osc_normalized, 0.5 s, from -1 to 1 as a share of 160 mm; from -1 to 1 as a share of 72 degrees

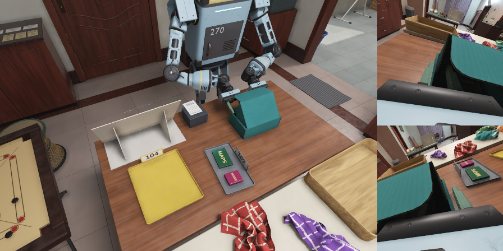R 527 -138 122, 96 -6 -28, -9 -99 -8, 58. L 522 64 120, 96 4 -27, 5 -100 4, 30. Base. Camera 1210 -723 916, -63 26 -73, 40 92 -2

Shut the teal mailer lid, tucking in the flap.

[-0.294, -0.126, 0.136, -0.098, 0.104, 0.073, -0.06, -0.261, 0.170, 0.153, 0.085, 0.120, -0.059, 0.45, 0.000, 0.000, 0.000]
